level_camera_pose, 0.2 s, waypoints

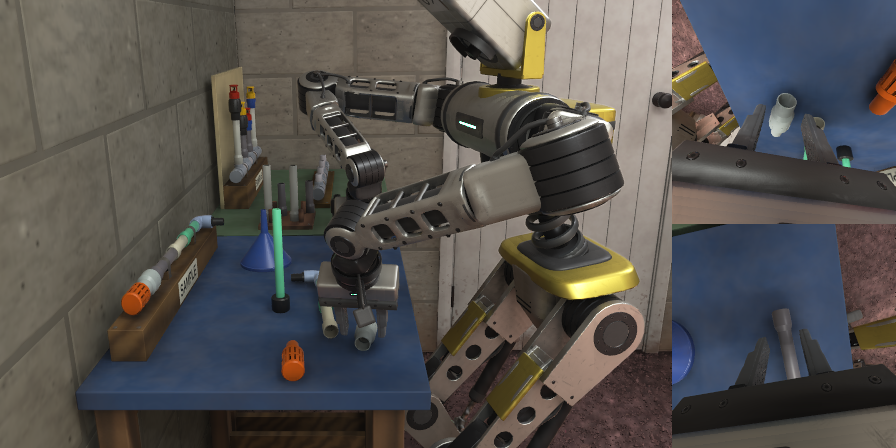R 45 432 1254, -3 89 46, 100 0 6, 40. L 34 432 875, 8 89 45, -99 0 17, 47. Base. Camera 472, -1 29 96, 100 2 0
R511608563497589546600500506040 L508608469508589545401500517047 B500500500

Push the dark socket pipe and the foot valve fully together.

R511613563497589546600500506040 L509613469508589545401500517047
